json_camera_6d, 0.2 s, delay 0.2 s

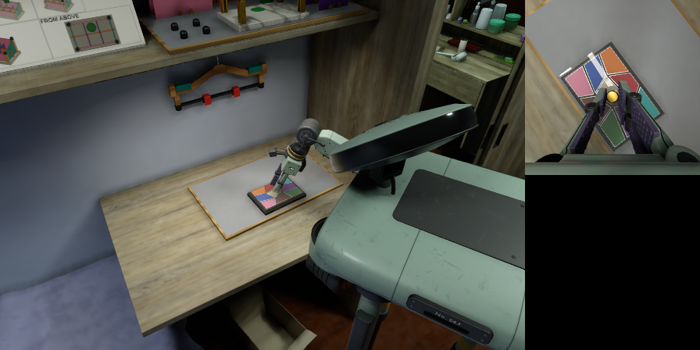R 52 36 1339, -38 69 61, 7 -64 77, 18. Base. Camera 943, -2 -77 -63
{"arm": {"position": [0.052, 0.036, 1.339], "rotation": [-0.922, -0.338, -0.190, 0.074, -0.635, 0.769], "gripper": 0.018}, "base": [0.000, 0.000, 0.000]}

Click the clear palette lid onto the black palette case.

{"arm": {"position": [0.052, 0.036, 1.339], "rotation": [-0.922, -0.338, -0.190, 0.074, -0.635, 0.769], "gripper": 0.036}, "base": [0.000, 0.000, 0.000]}
